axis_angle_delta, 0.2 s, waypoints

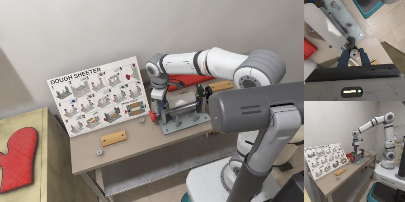R 407 216 923, 0 0 -100, -82 57 0, 31. Base. Camera -227 367 1697, 65 -11 -75, -28 -95 -10

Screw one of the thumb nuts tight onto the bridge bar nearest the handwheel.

position: 0.0 0.0 0.0; gripper: 3.4
